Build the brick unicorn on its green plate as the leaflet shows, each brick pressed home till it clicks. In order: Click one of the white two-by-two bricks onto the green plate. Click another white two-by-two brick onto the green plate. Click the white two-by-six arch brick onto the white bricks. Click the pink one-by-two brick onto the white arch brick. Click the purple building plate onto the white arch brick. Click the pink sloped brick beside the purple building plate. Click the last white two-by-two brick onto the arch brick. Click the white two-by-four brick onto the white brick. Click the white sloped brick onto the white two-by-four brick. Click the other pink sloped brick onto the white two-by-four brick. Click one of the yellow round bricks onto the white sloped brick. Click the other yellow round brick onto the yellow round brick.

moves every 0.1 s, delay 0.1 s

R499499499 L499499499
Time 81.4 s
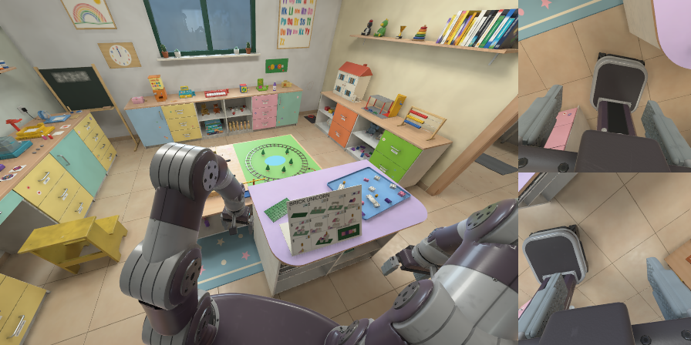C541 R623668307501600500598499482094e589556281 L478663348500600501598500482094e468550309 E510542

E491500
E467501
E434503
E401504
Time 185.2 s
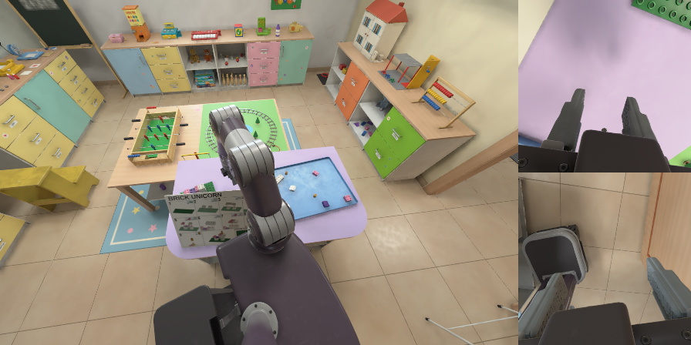C555 R632665177501600500542499409094e591553190 L466704379500600500445500583045e479584352 E565556

L554504508500494500500
L555504508500494499500
L555503509500494499500
L554503509501494499500
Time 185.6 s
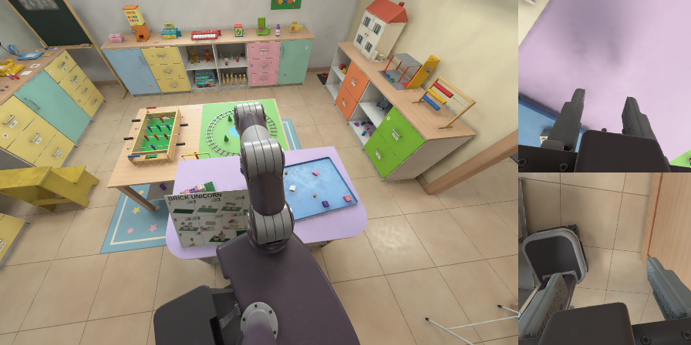C555 R632665177501600500542499409094e591553190 L490706383499600499438500578045e495585357 E565556

L554504509501494499500
L553504509500494499500
L551505509500495499500
L545508507500496499500
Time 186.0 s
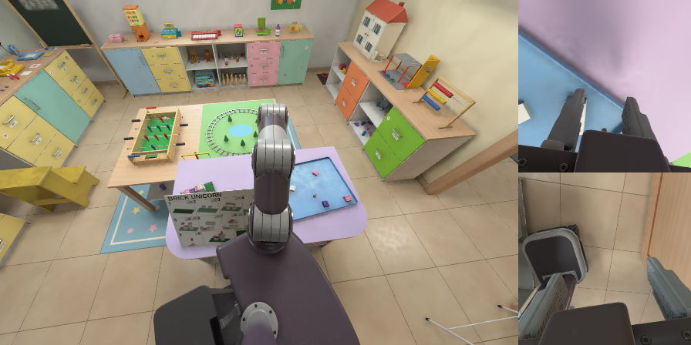C555 R632665177501600500542499409094e590553190 L513708387499600499431500572045e511587359 E565556

L533511505
L518515503501499499500
L506513501
L501506500
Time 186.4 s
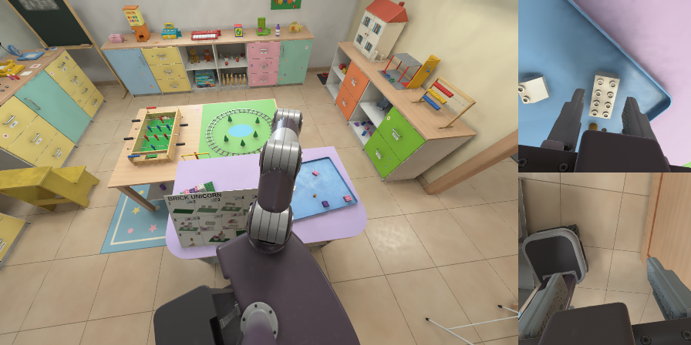C555 R631665177500600500542499409094e590553190 L527713389499600499428500569045e521593360 E565556

hold
hold
hold
hold
hold
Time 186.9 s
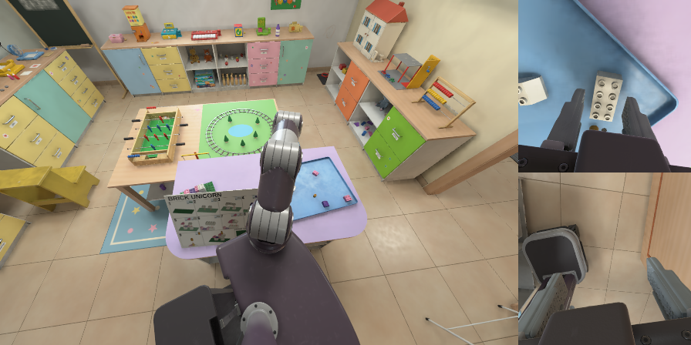C555 R631665177500600500542499409094e590553190 L528714389500600500428500569045e522595360 E565556

L498499499
hold
hold
hold
L498507499
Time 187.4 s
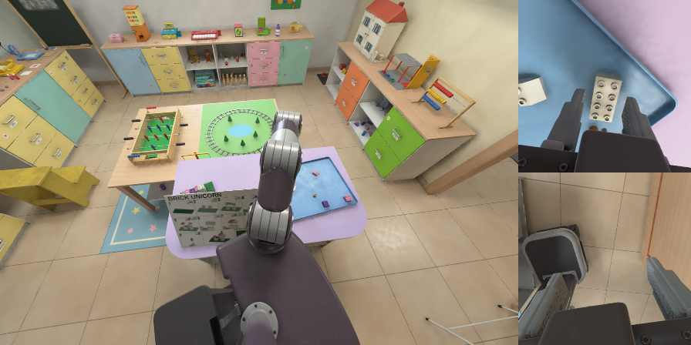C555 R632665177501600500542499409094e590553190 L528714389500600500428500569045e521595360 E565556

L498515499
L498516499
L499512500
L499506500
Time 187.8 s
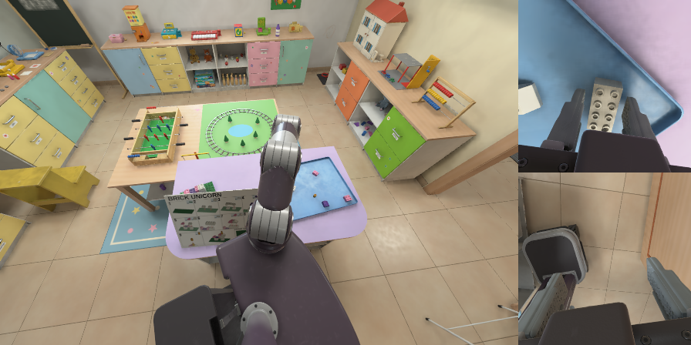C555 R631665177501600500542499409094e590553190 L527720389500600500428500569045e521599361 E565556

hold
hold
hold
L499499499500500500460
L499499499500500500460
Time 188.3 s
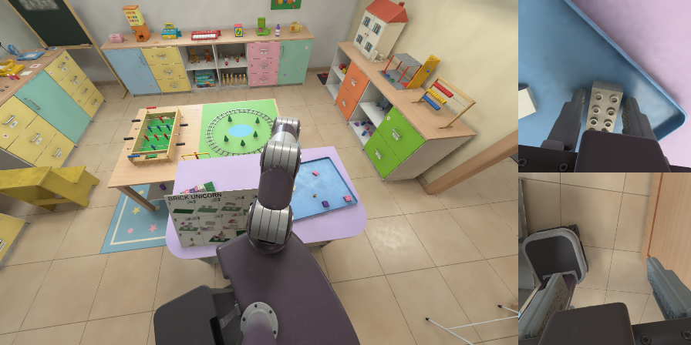C555 R632665177501600500542499409094e590553190 L527721389500600500428500569045e521601362 E565556

L499499499500500500460
L500499499500500500490
L500497500500500500490
L499488500500500500490
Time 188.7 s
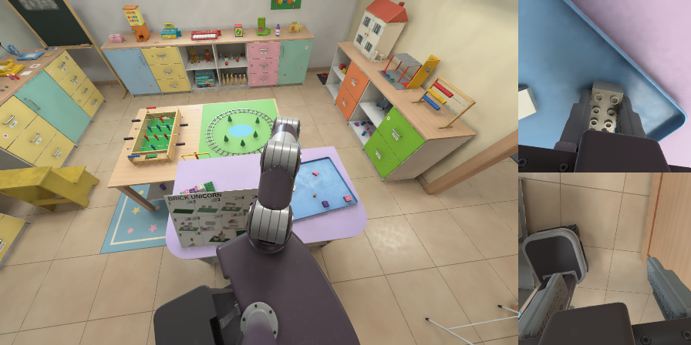C555 R632665177501600500542499409094e590553190 L527721389500600500428500569030e521601362 E565556

L497478499
L489473497
L477474495500501500500
L463481493500503500500
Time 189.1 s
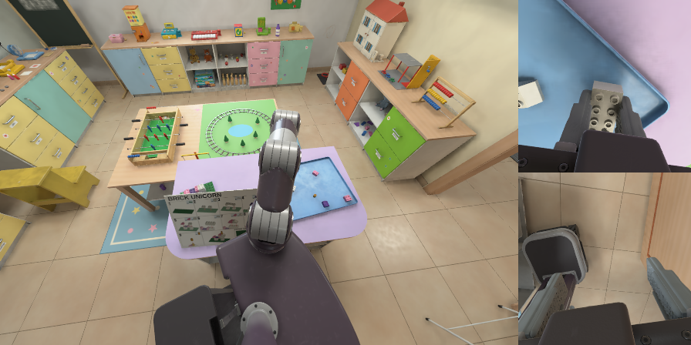C555 R631665177500600500542499409094e590553190 L524712389500600500428500569030e520594360 E565556

L452488491499504500500
L446492490499505500500
L444494490499506501500
L445494490500506501500
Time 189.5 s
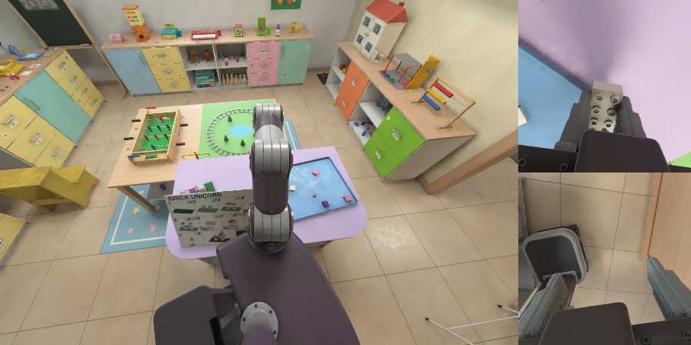C555 R632665177501600500542499409094e591553190 L504707385501600500433501574030e506587359 E565556

L445493489500506501500
L444493490500506501500
L444494490500506500500
L445494490500506500500
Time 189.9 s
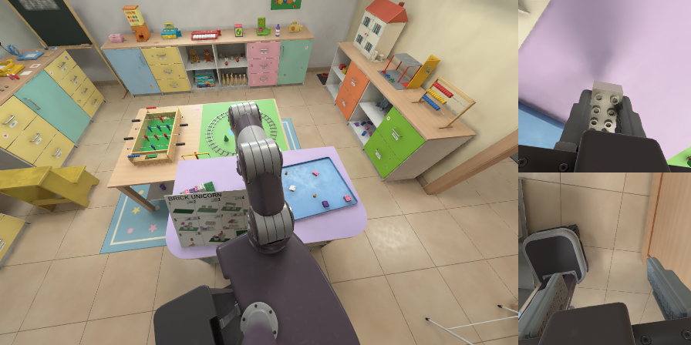C555 R632665177501600500542499409094e591553190 L480705381501600500440500580030e489584356 E565556

L444494490500506501500
L444494490499507501500
L445494490499506501500
L444493490500506501500
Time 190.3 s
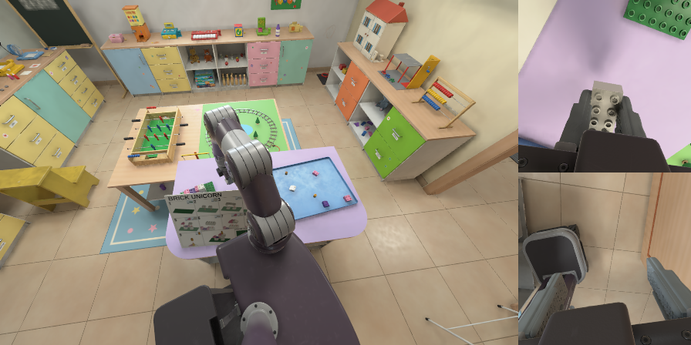C555 R632665177501600500542499409094e591553190 L456702377501600500448500585030e474584350 E565556

L444494490500506501500
L445494490500506501500
L446495490500506501500
L451498491500505501500
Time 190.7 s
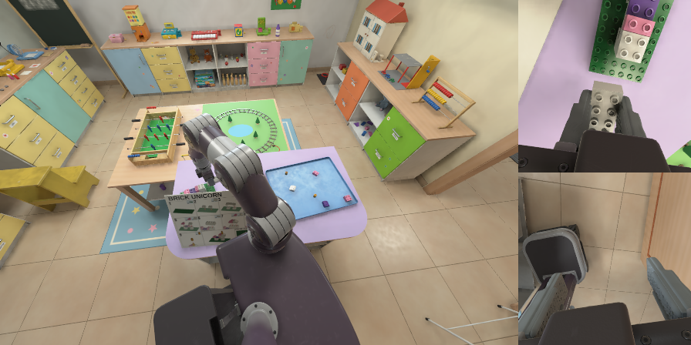C555 R632665177501600500542499409094e591553190 L432699373500600500455500589030e461586344 E565556

L458502493500503501500
L474508496
L489513498
L497510499
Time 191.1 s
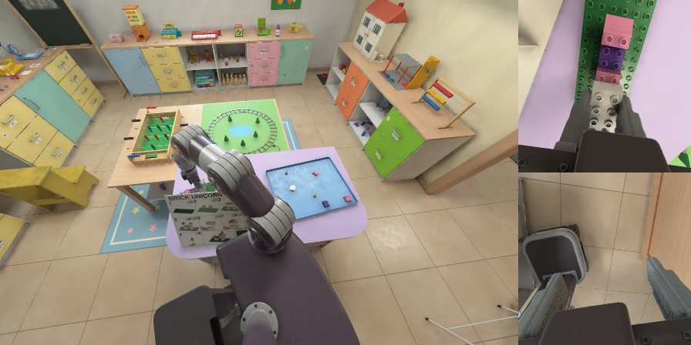C555 R632665177501600500542499409094e591553190 L417702371500600500458500591030e452592340 E565556

hold
hold
hold
hold
hold
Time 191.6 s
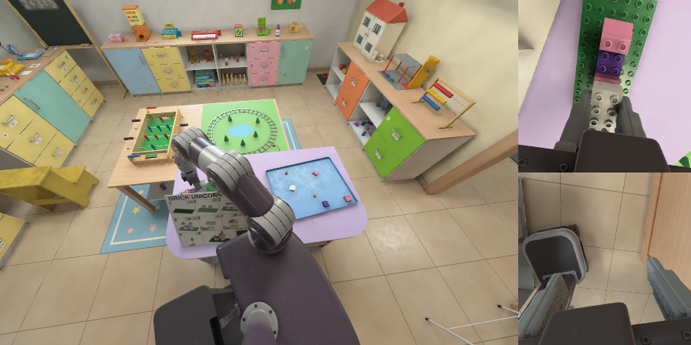C555 R632665177501600500542499409094e591553190 L417703370500600500458500591030e451595340 E565556

L502499500
hold
hold
hold
L500501499
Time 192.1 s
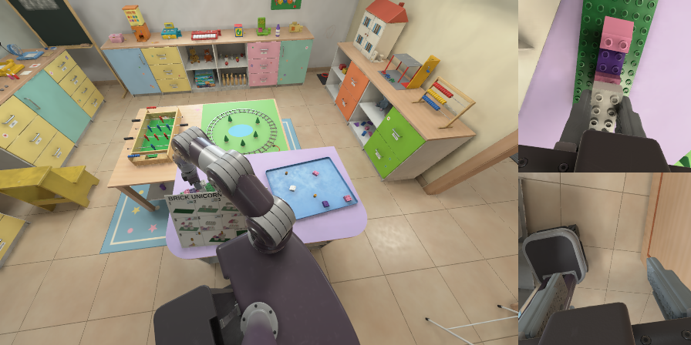C555 R632665177501600500542499409094e591553190 L417703371500600500458500591030e452595340 E565556

L500503499
L500504499
L501505499
L501510499
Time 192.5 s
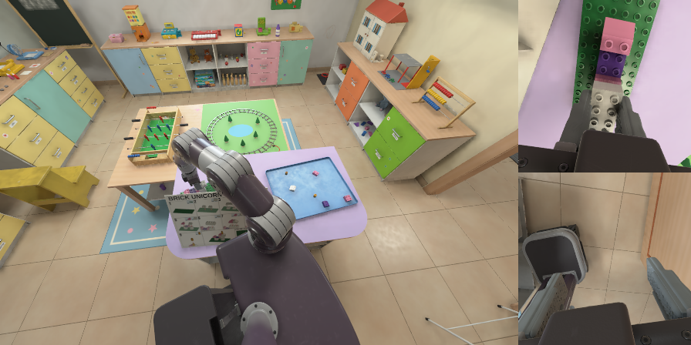C555 R632665177501600500542499409094e591553190 L417705370500600500458500591030e451596340 E565556

L501515499
L501516500500501500500
hold
L501508499
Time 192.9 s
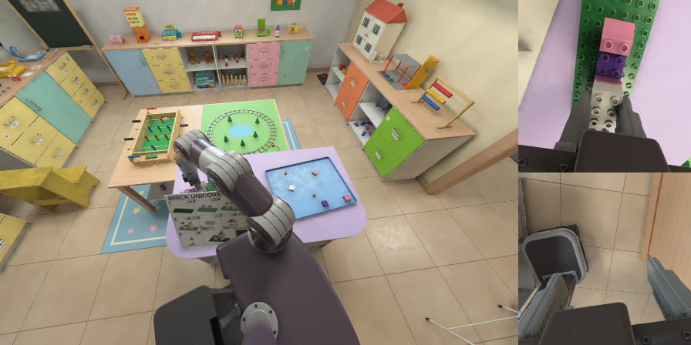C555 R631666177500600500542500409094e590553191 L416706372498600500459499591031e450598342 E565556

L501500499
L501499499
hold
L501499499
